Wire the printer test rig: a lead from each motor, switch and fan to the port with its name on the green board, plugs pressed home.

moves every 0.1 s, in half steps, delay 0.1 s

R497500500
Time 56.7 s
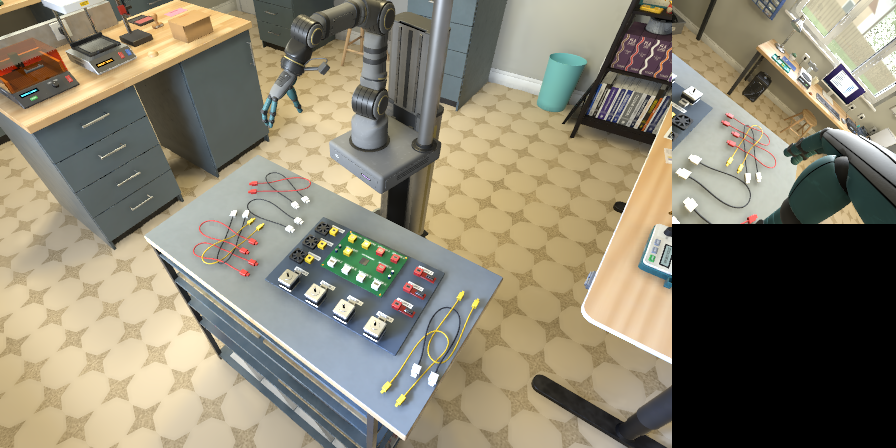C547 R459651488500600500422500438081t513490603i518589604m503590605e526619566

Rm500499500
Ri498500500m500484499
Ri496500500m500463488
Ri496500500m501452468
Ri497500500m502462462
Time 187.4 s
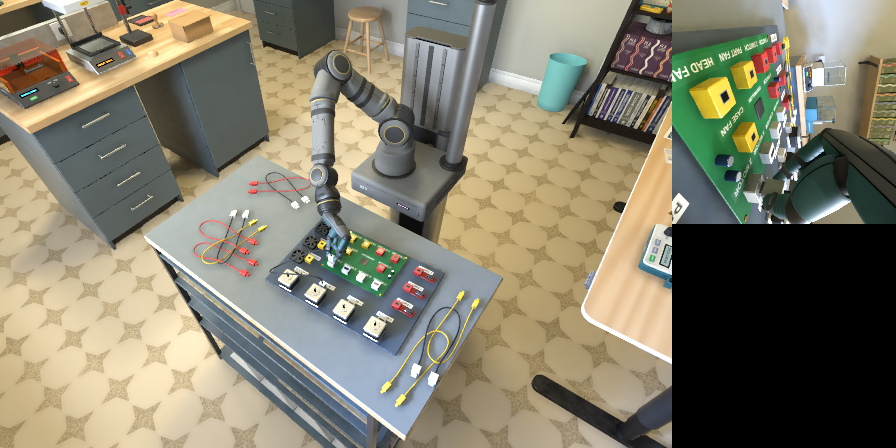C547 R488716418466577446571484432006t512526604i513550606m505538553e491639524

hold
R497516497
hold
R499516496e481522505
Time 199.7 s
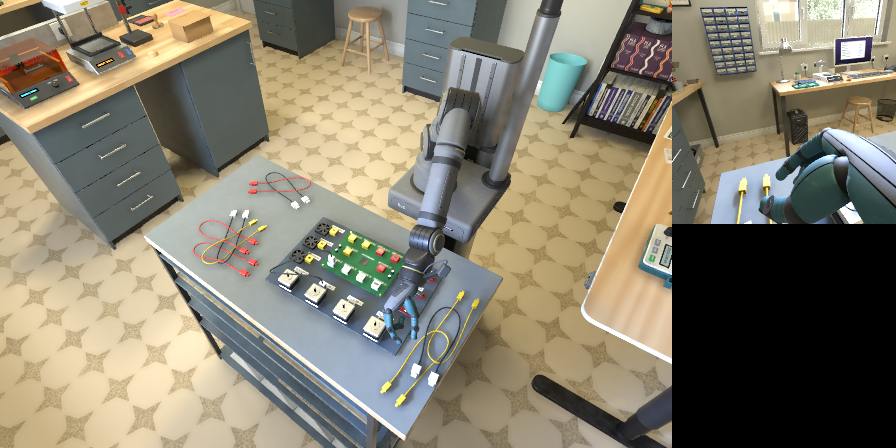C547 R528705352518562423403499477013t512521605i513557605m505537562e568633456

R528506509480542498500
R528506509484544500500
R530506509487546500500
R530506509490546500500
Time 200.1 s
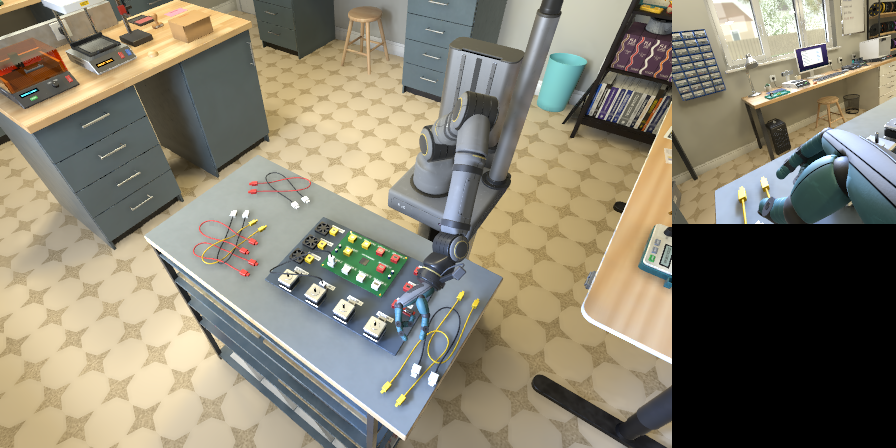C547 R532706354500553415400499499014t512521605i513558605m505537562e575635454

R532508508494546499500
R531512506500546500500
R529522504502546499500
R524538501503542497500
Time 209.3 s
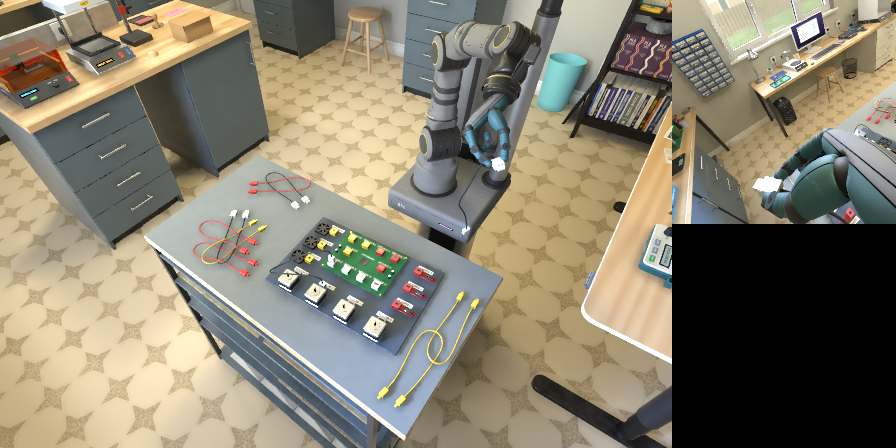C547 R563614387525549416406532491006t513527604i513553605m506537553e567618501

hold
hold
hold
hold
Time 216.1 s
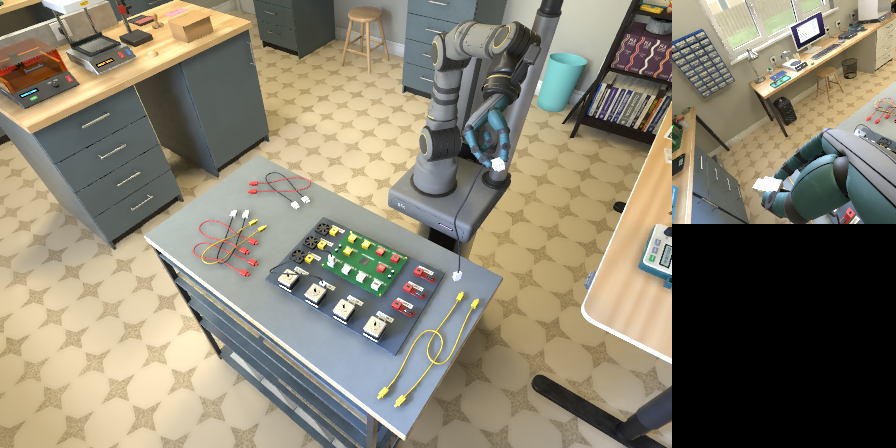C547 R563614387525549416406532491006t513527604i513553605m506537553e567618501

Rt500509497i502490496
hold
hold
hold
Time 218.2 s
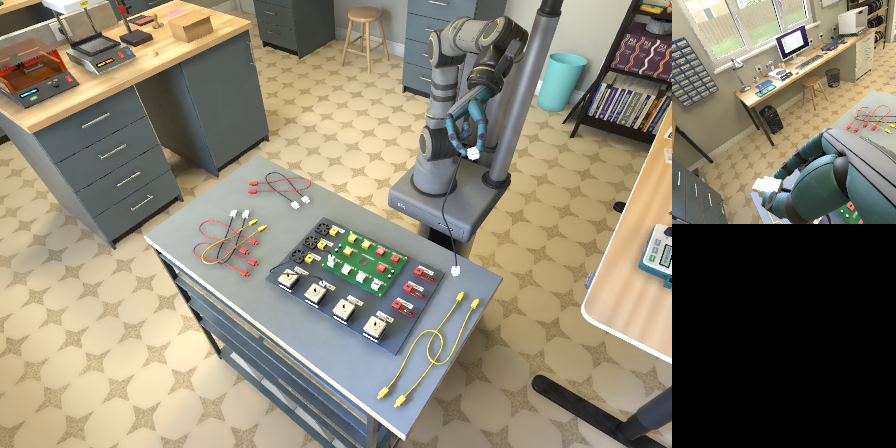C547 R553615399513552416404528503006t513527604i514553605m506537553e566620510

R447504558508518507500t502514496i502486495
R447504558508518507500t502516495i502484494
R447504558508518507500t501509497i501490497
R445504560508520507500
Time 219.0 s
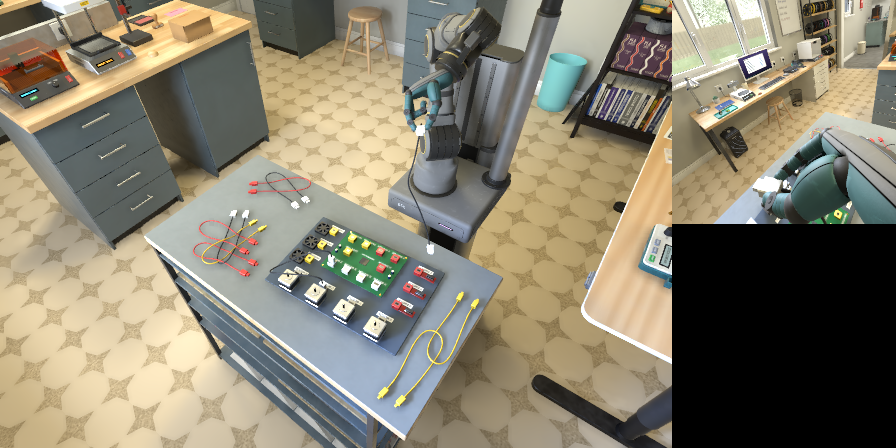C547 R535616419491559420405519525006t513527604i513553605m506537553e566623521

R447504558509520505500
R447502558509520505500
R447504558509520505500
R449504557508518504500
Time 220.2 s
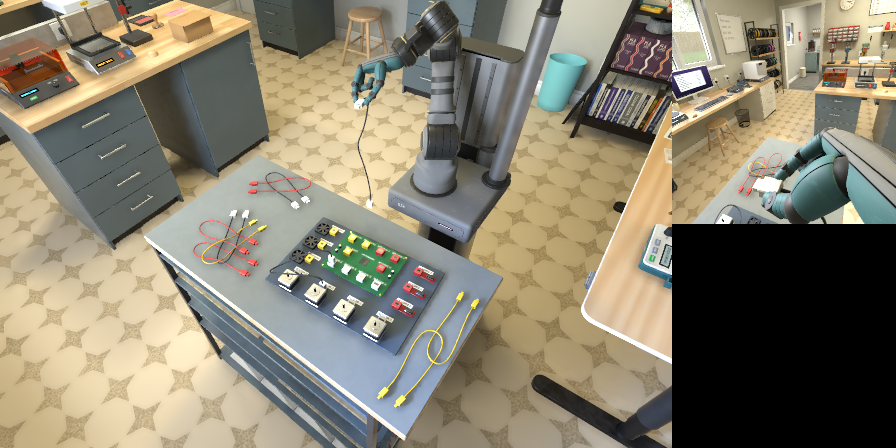C547 R509619449463568436417507556006t513527604i513553605m506537553e570627530

hold
hold
hold
hold
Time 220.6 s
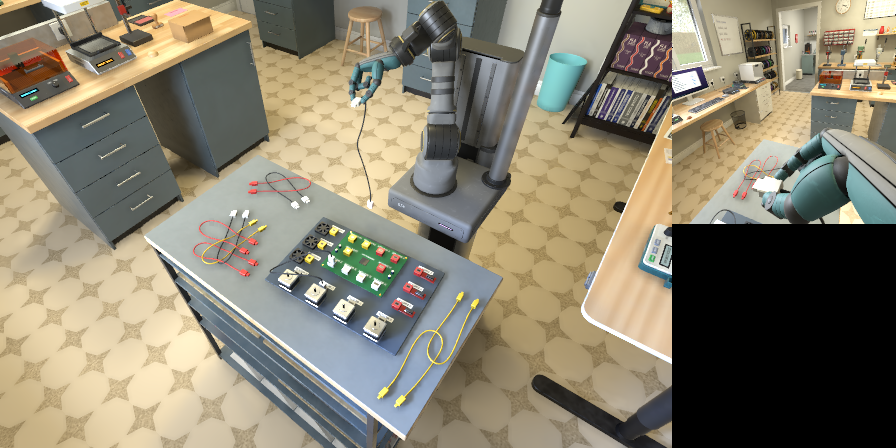C547 R508619450462568438418506557006t513527604i513553605m506537553e570627530

hold
hold
R499500496
hold
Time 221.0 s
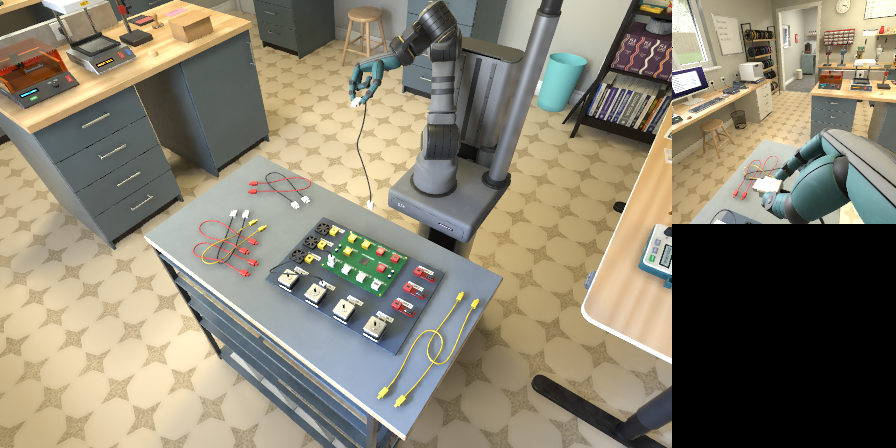C547 R508619450462568438418506557006t513527604i513553605m506537553e570627530

hold
hold
hold
R496508498
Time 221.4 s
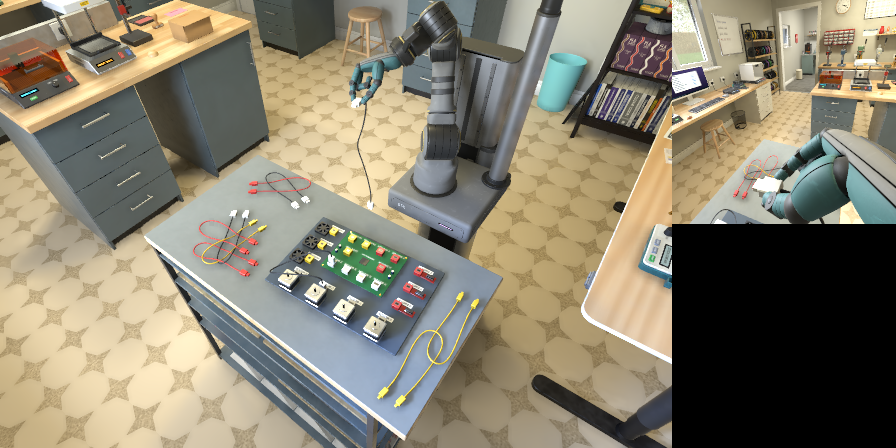C547 R508619450462568438418506557006t513527604i513553605m506537553e570627530

R495518497
R494532492
R491544489
R491552486
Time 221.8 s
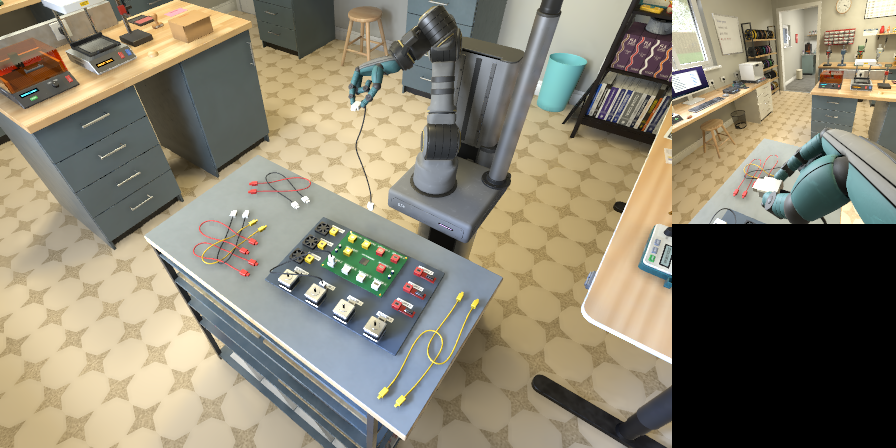C547 R507622449462568438418506557006t513527604i513553605m506537553e570628531

R491556486
R495556484
R495556481
R497556477
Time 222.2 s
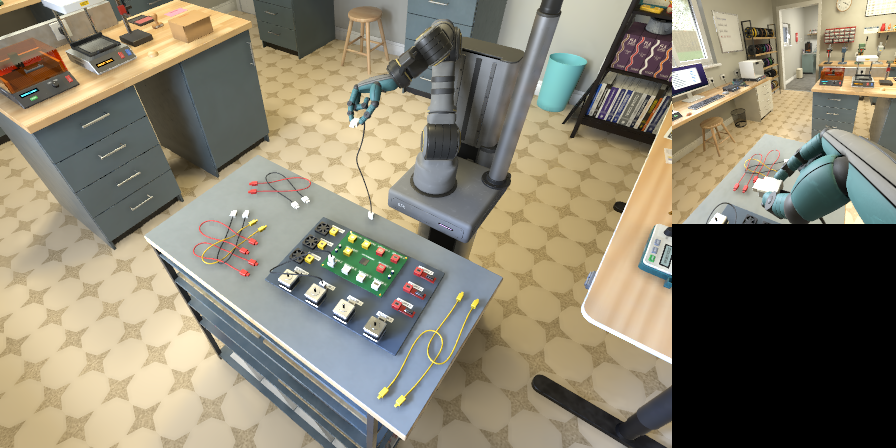C547 R506631447462568438418506557006t513527604i513553605m506537553e570628532

R499558473
R499566467
R501572460
R501578453
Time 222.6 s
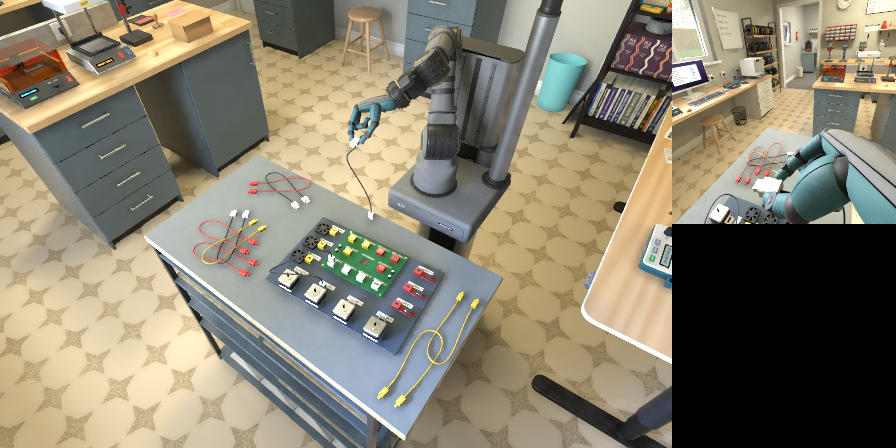C547 R506641443462568438418506557006t513527604i513553605m506537553e571628531

R501578448
R504574438
R506570428t500509498i502490497
R509564416
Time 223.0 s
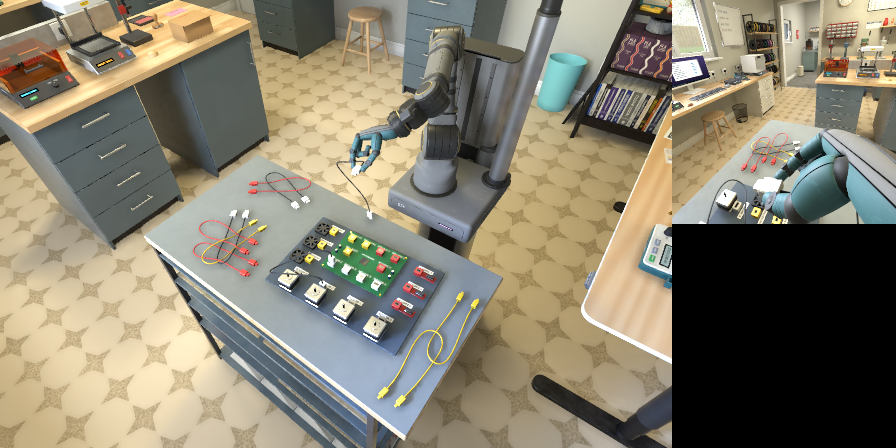C547 R507655434462568438418506557006t513527604i513553605m506537553e570624524

R508558411t500511497i502488496
R508546424t501514496i502486495
R506534444t502516495i503483494
R503518469t502518494i503482493
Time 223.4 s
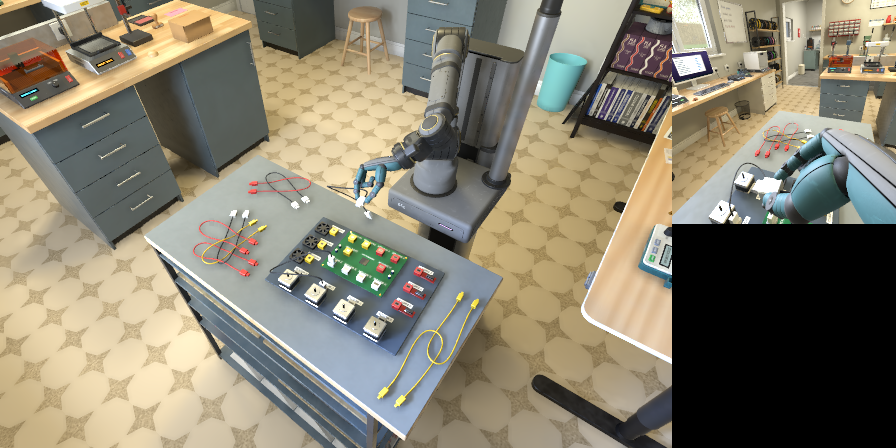C547 R509667418462569438418506557005t512527604i513552605m506537553e568619506

Rt502511497i502488496
Rt502509497i500491497
hold
hold
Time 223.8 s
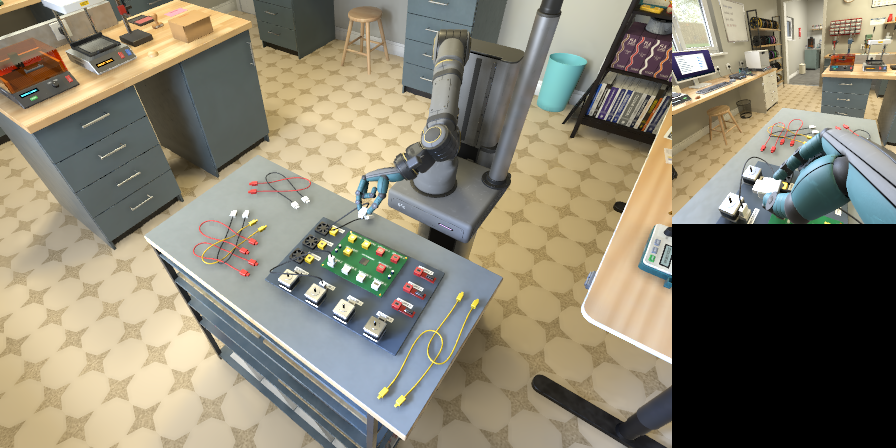C547 R509668415462568438418506557005t512527604i514552605m506537553e568619505

hold
hold
R497498503
hold
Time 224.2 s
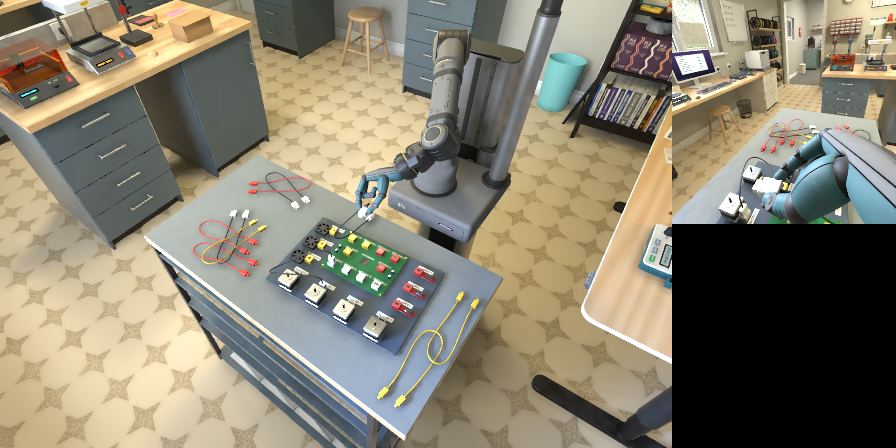C547 R509668415462568438418506557006t513526604i513552605m506537553e568619505

hold
hold
hold
hold
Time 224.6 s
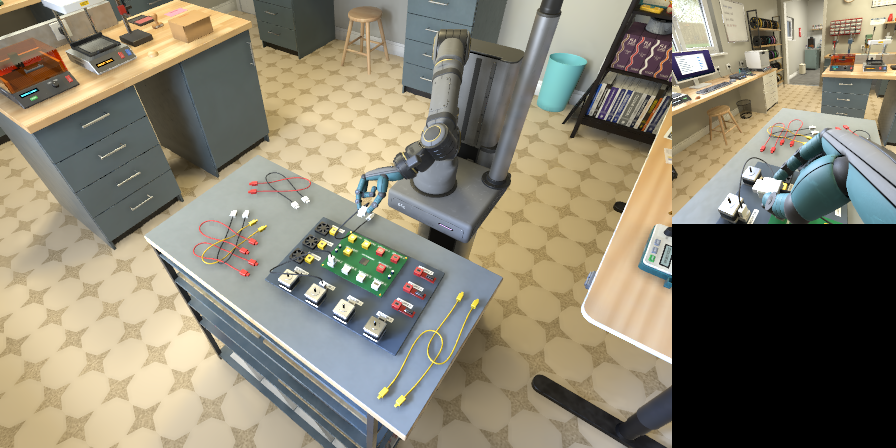C547 R509668415462568438418506557006t513526604i513552605m506537553e568619505

hold
hold
hold
hold
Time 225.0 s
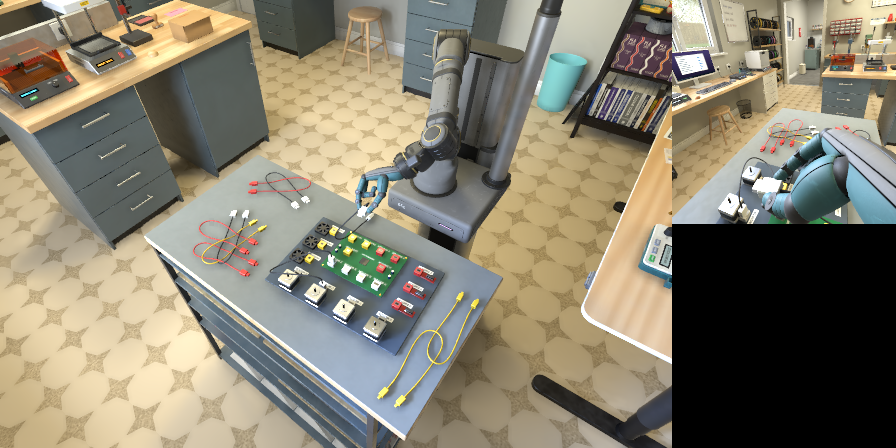C547 R509668415462568438418506557006t513526604i513552605m506537553e568619505

hold
hold
hold
hold
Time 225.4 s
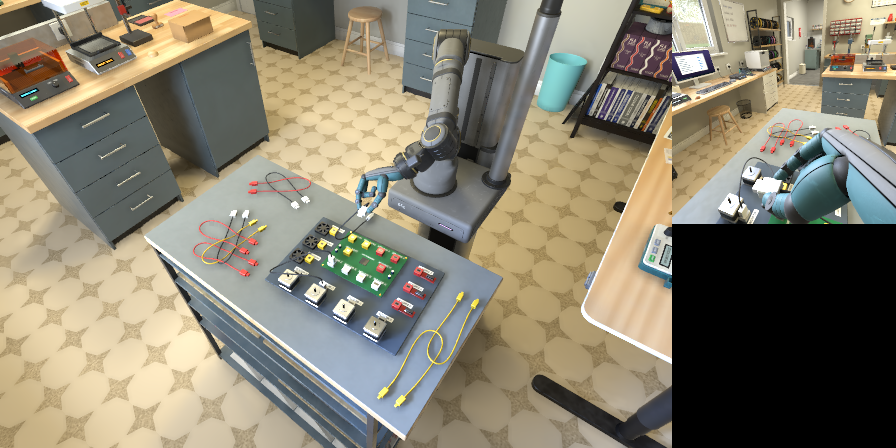C547 R509668415462568438418506557006t513526604i513552605m506537553e568619505

hold
hold
hold
hold
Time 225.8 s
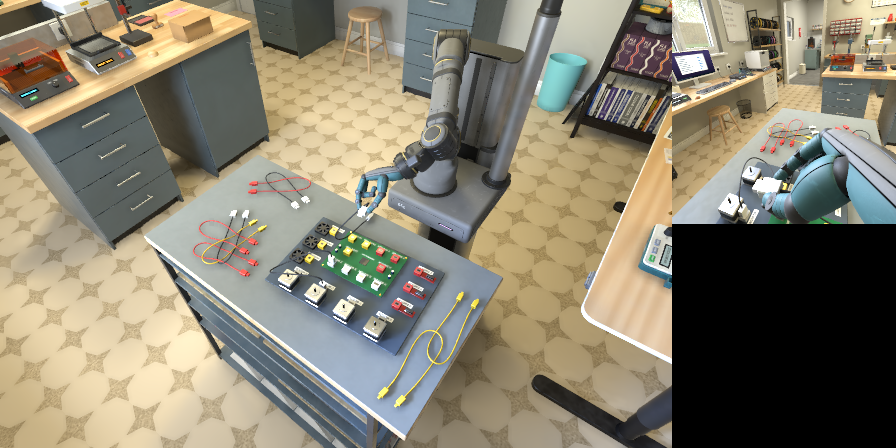C547 R509668415462568438418506557006t513526604i513552605m506537553e568619505

hold
hold
R499502498501494502500
R499504498505486503500
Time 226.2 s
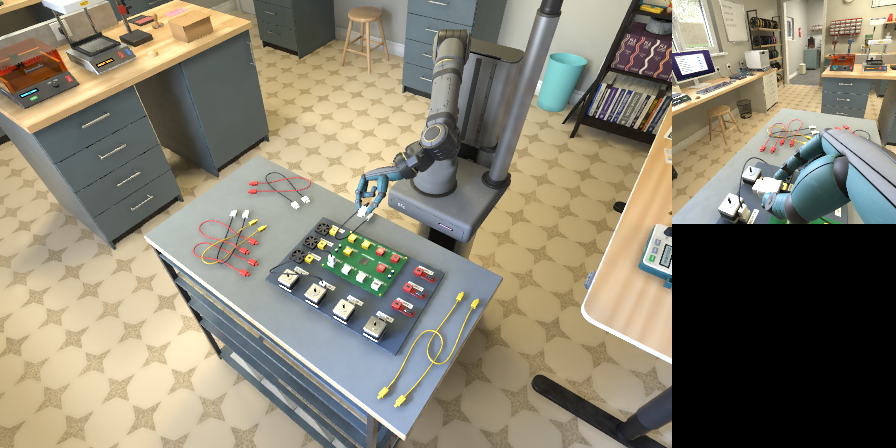C547 R509668415462568438418506557006t513526604i513552605m506537553e568619505

R499508496510476510500
R501510494514468511500
R501512492515464516500
R499514493515462516500
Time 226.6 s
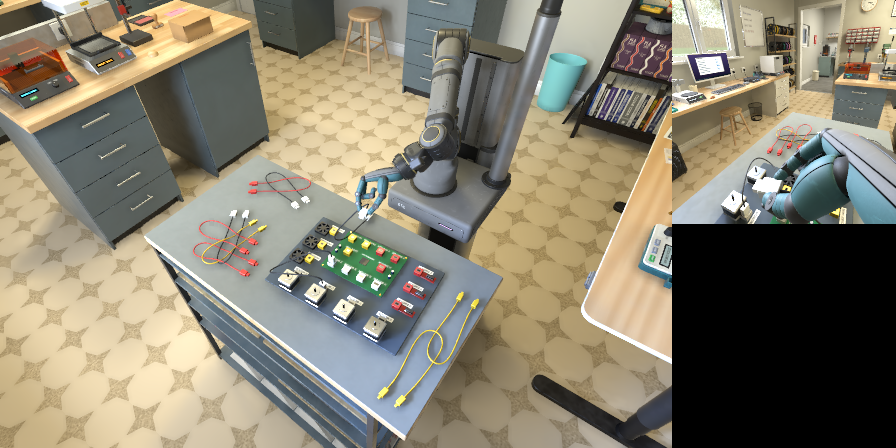C547 R509669415466570437411499546006t513526604i513552605m506537553e568619507

R501514492515460519500
R501514492518460519500
R501512492518462519500
R500514490518464519500
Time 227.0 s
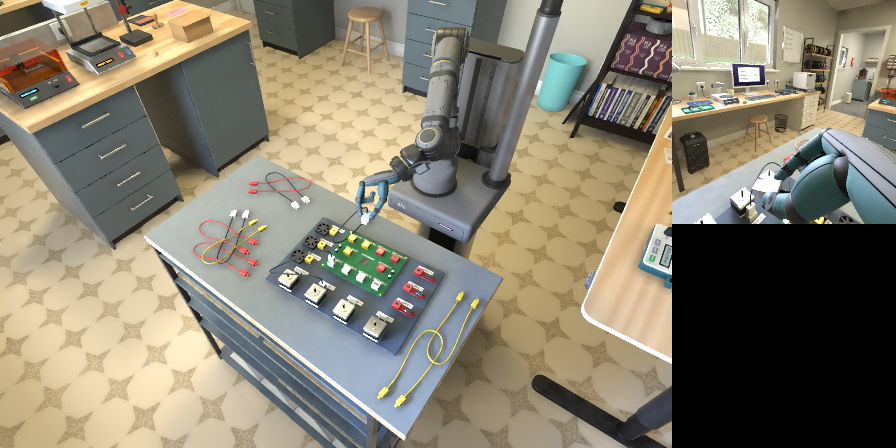C547 R510672413474573437404486523006t513526604i513552605m506537553e569620510

R500512490516464520500
R500512490518464522500
R501512492518464522500
R501514492519464520500
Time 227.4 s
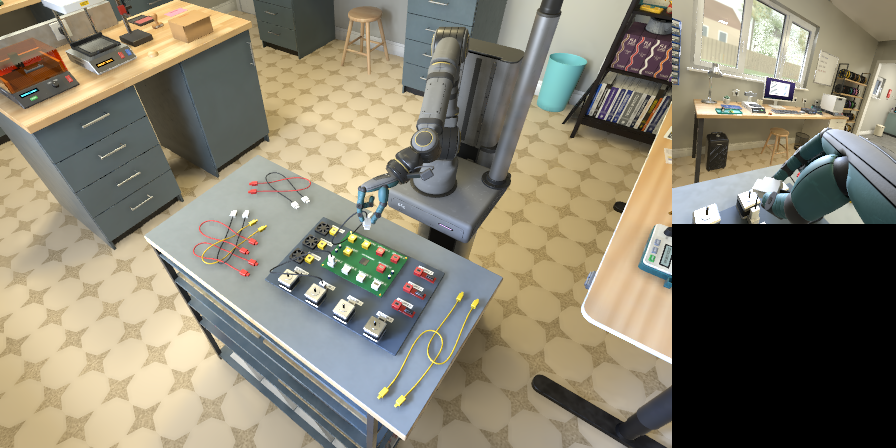C547 R510674412478577440404472499006t513526604i513552605m506537553e569620512

R502514490519466520500
R502512490520466522500
R502512490519466523500
R501514492519466523500
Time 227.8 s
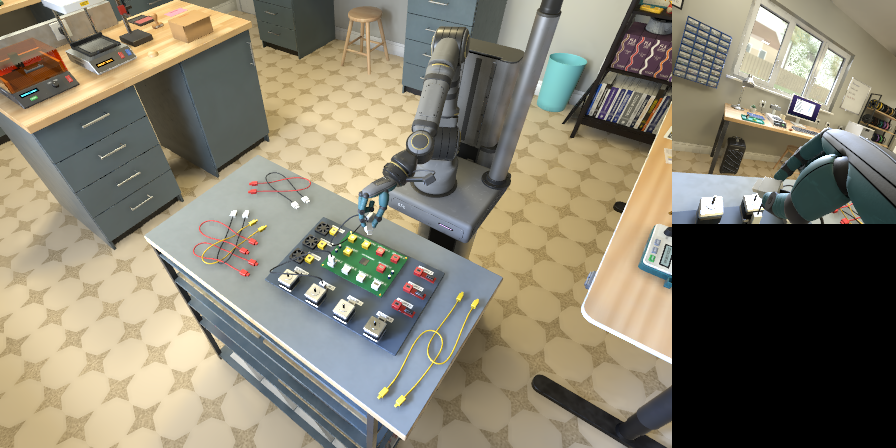C547 R511677410480582446413460472006t513526604i513552605m506537553e569620512

R501514492518466522500
R502514490518466522500t502510497
R502512490519466523500
R502512490519466523500
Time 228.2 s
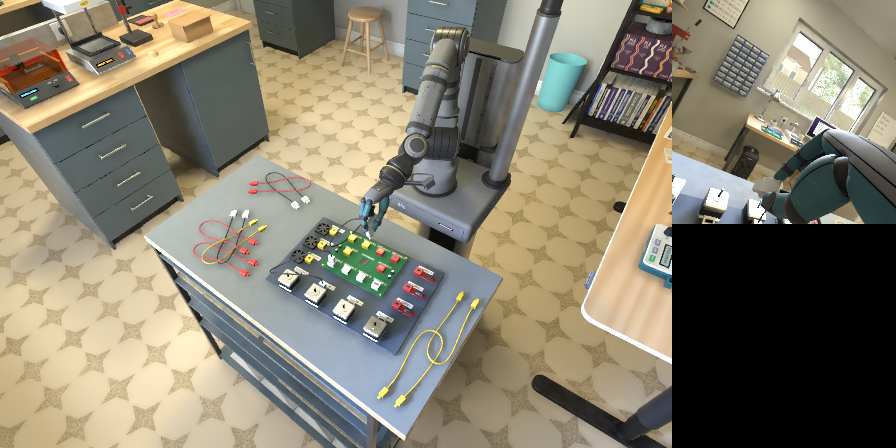C547 R512679409479584450425454453006t513526604i513552605m506537553e568620511

R501512489519466523500
R501512489519466523500
R502514490519466523500
R502514490519466523500
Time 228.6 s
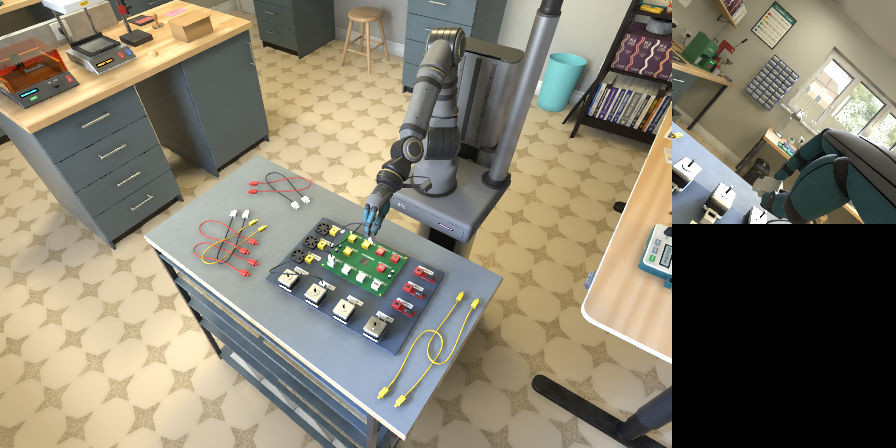C547 R512682407477587456444451433006t514526604i513552605m506537553e565620511

R504514492518466522500
R502514490518464522500
R501512492516464523500
R501512492516464523500
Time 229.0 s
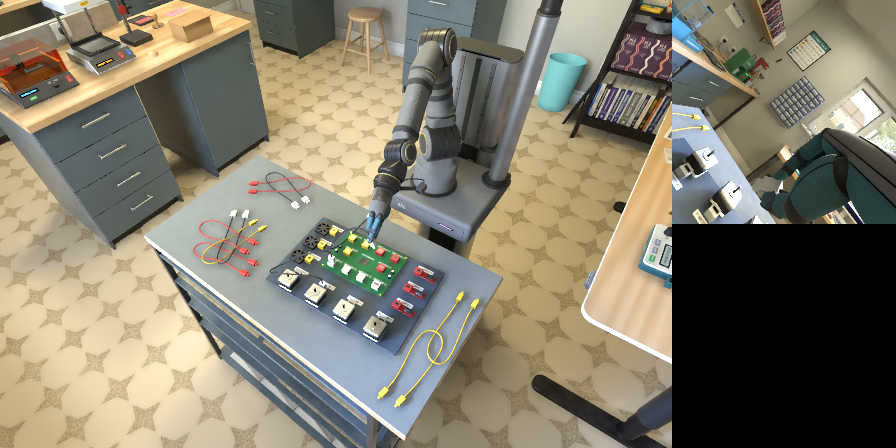C547 R513684406473588460467453418006t514526604i513552605m506537553e559621511

R504512492516464523500
R504512492516464520500
R502514490516464520500
R501514492515464521500
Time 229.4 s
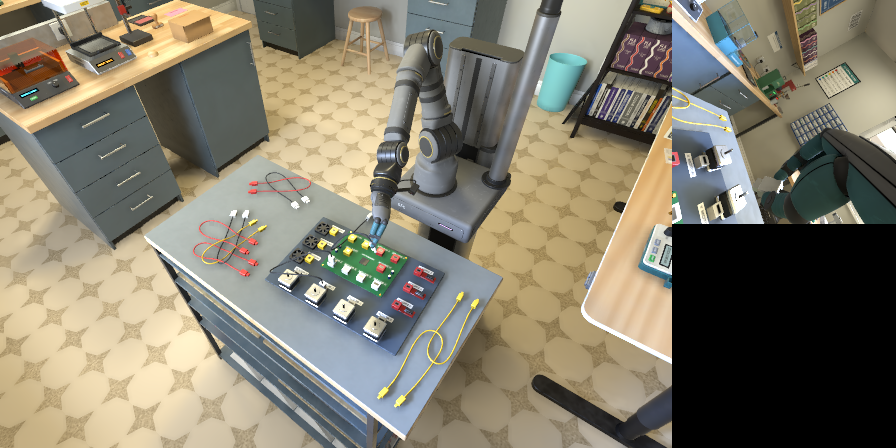C547 R514687404469588463496460409006t514526604i513552605m506537553e548624513

R502514490515464521500
R504514492515462521500
R504514492514462520500
R502512493514460520500e452528501
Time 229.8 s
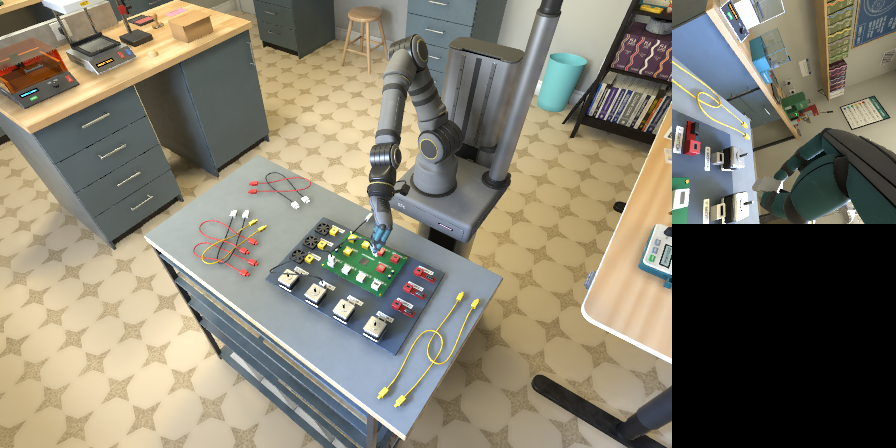C547 R514689403466587463519468407006t514526604i513552605m506537553e542627514

R502512493512460518500e453528499
R502512493511460520500e455530498
R502514493511460520500e453532497
R502514493511460520500e454534494
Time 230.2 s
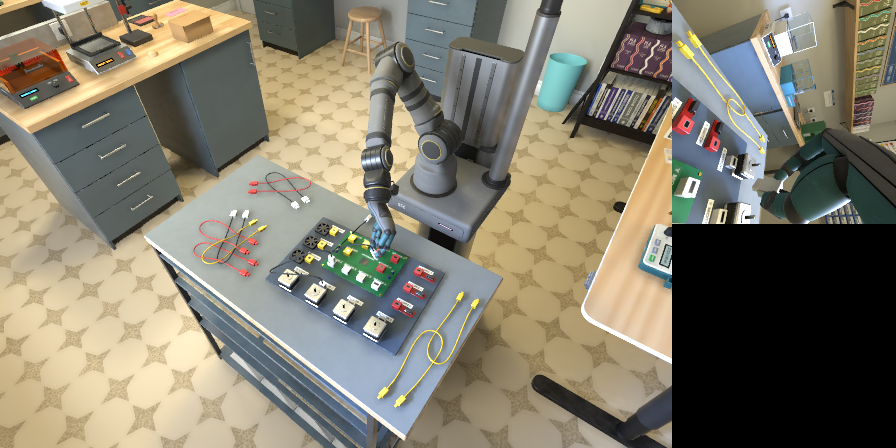C547 R515691401464585461544479413006t514526604i513552605m506537553e533632514

R502514493510460518500
R502514493510460518500
R501514492508460516500
R502518493508460516500t499510497
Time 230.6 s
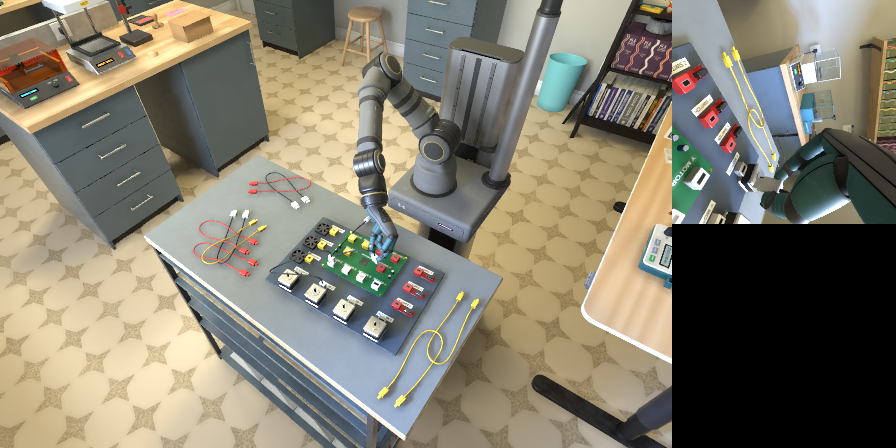C547 R515694400465583458566490426006t514526604i513552605m506537553e525638513

R502530493506468513500
R502542496503478510500
R500544497501488504500
R500538500
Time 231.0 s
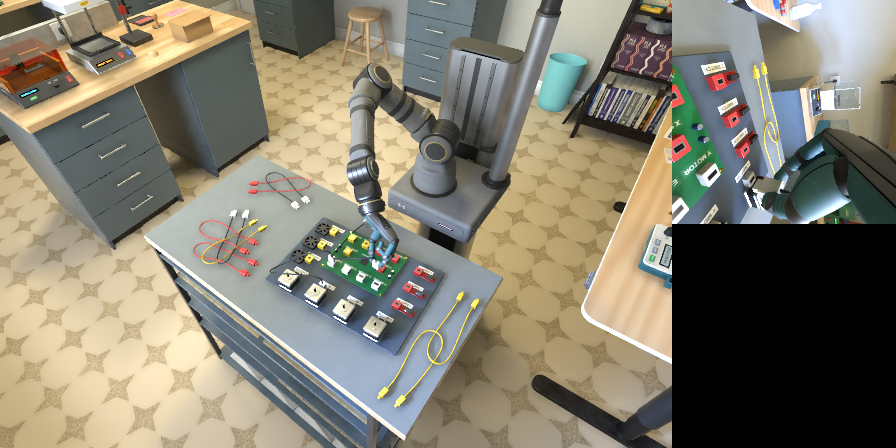C547 R515699399466582454581500441006t513526604i513552605m506537553e519644510

R498522501
R500510500
hold
R500500500t501509498
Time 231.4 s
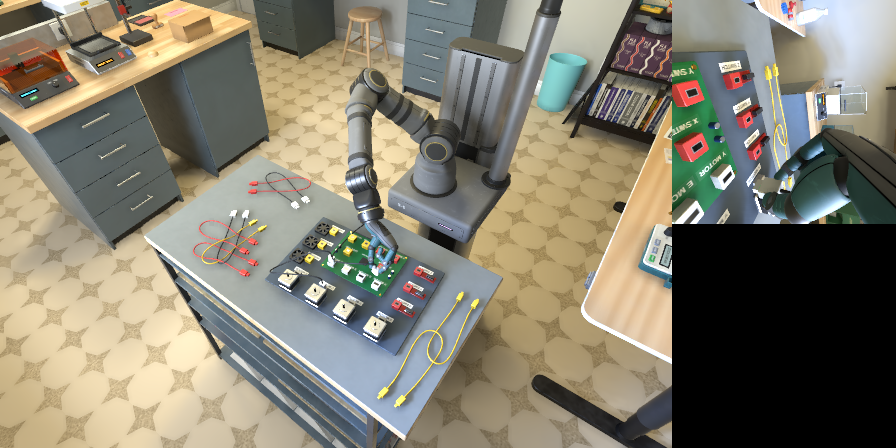C547 R515704399467582453582500443006t512526604i513552605m506537553e517646509

hold
hold
hold
hold
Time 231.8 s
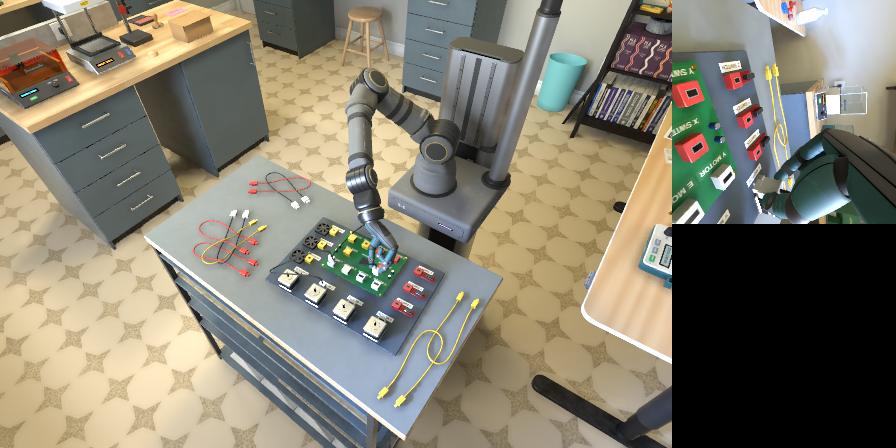C547 R516704399467582453582500443006t512526604i513552605m506537553e517646509

hold
hold
hold
hold
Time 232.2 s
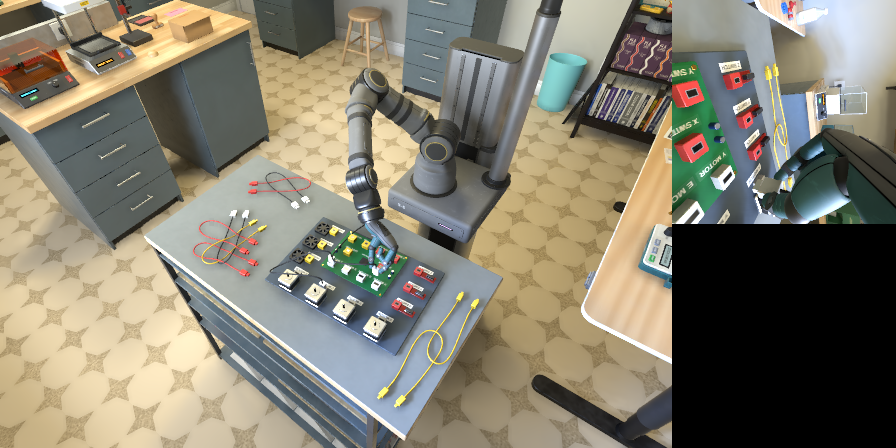C547 R516704399467582453582500443006t512526604i513552605m506537553e517646509

hold
hold
Rt502510497
hold
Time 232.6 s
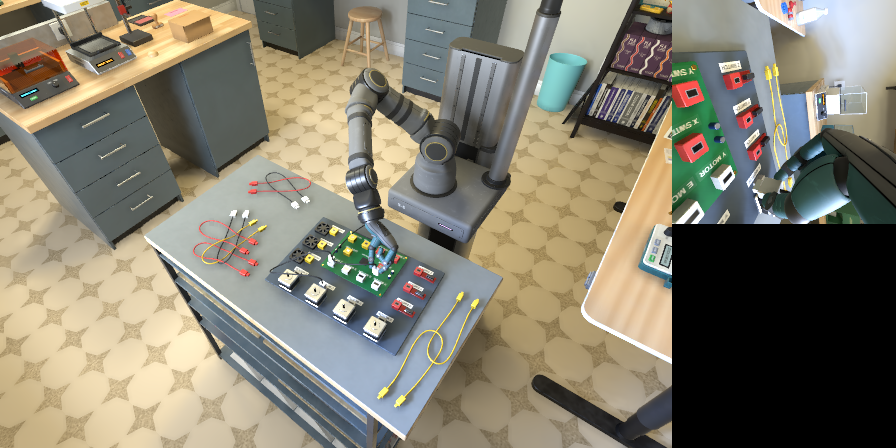C547 R516704399467582453582500443006t512526604i513552605m506537553e517646509

hold
hold
hold
hold
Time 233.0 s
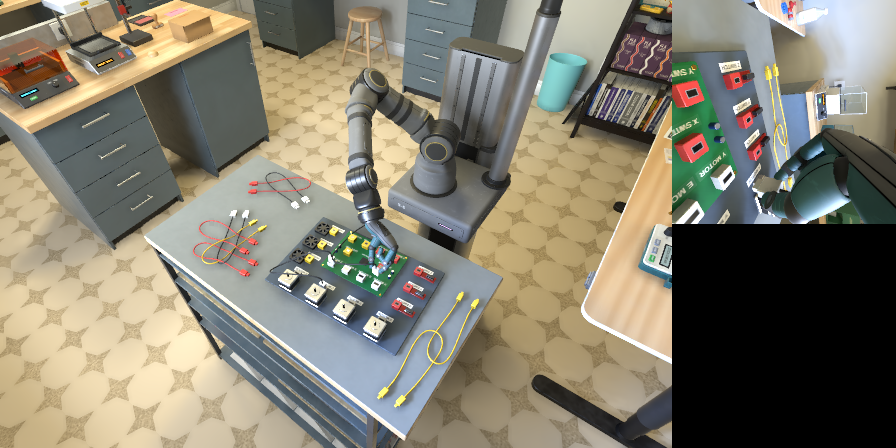C547 R516704399467582453582500443006t514526604i513552605m506537553e517646509

hold
hold
hold
hold
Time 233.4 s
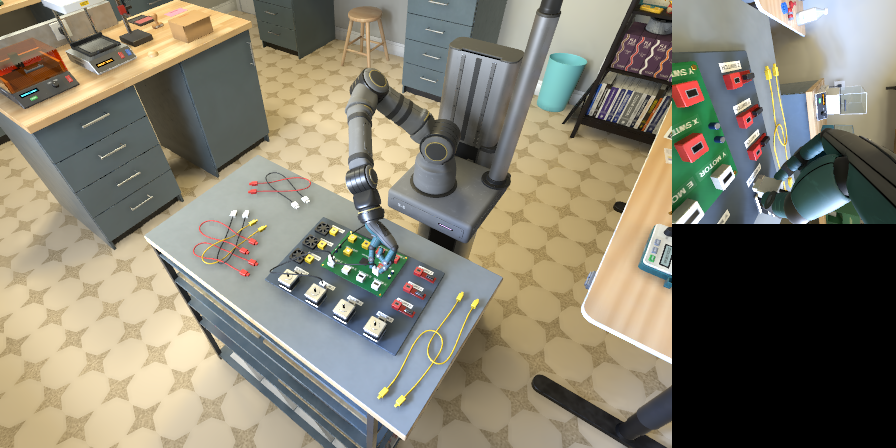C547 R516704399467582453582500443006t514526604i513552605m506537553e517646509

hold
hold
hold
hold
